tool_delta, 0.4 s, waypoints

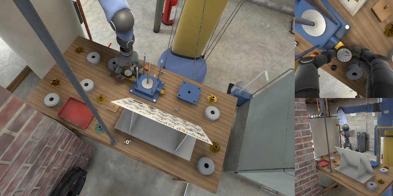R -59 820 527, 0 100 0, -96 0 -29, 50, tips 0 -37 177, 15 36 179, -15 36 178. Base. Camera 900, 5 91 42, 100 -6 0

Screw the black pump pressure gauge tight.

R501499501500500519488t500507500i500495500m500494500 B500500500
